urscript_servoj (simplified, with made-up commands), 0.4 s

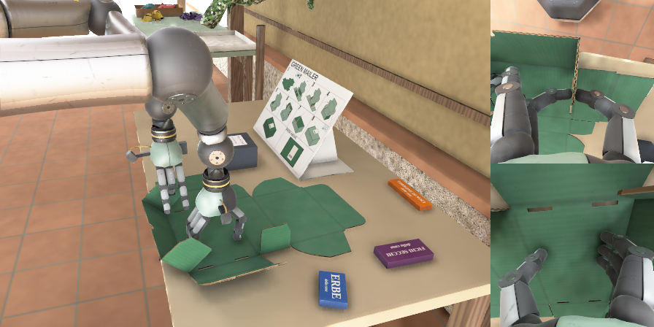R joints 94 8 -127 82 -54 9 -14, 537 -53 20, -1 0 -100, -100 0 1, 83, tips 0 -51 145, 23 52 147, 0 50 147, -23 49 147. L joints 88 31 -107 107 -69 -5 74, 465 116 69, -1 -7 -100, 0 100 -7, 2, tips 0 13 129, 23 -85 142, 0 -7 131, -23 -85 142. Torso joints 751. Base. Camera 300 -792 631, 34 82 -47, 93 -38 1
right: servoj([1.6345, 0.1352, -2.2203, 1.4345, -0.9397, 0.1526, -0.2428])
right: rq_move(87)
right: set_thumb([0.000, -0.051, 0.145])
right: set_index([0.023, 0.052, 0.147])
right: set_middle([0.000, 0.050, 0.147])
right: set_ring([-0.023, 0.049, 0.147])
left: servoj([1.5333, 0.5496, -1.8730, 1.8633, -1.2053, -0.0948, 1.2883])
left: rq_move(250)
left: set_thumb([0.000, 0.013, 0.129])
left: set_index([0.023, -0.085, 0.142])
left: set_middle([0.000, -0.007, 0.131])
left: set_ring([-0.023, -0.085, 0.142])
set_torso([0.751])
set_base([0.000, 0.000, 0.0000])

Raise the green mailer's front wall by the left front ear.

right: servoj([1.6113, 0.1246, -2.2337, 1.4283, -0.9271, 0.1230, -0.2372])
right: rq_move(67)
right: set_thumb([0.000, -0.055, 0.145])
right: set_index([0.023, 0.050, 0.147])
right: set_middle([0.000, 0.055, 0.147])
right: set_ring([-0.023, 0.052, 0.148])
left: servoj([1.5343, 0.5482, -1.8724, 1.8582, -1.2064, -0.0899, 1.2852])
left: rq_move(186)
left: set_thumb([0.000, 0.029, 0.129])
left: set_index([0.023, -0.100, 0.131])
left: set_middle([0.000, -0.025, 0.130])
left: set_ring([-0.023, -0.100, 0.131])
set_torso([0.750])
set_base([0.000, 0.000, 0.0003])
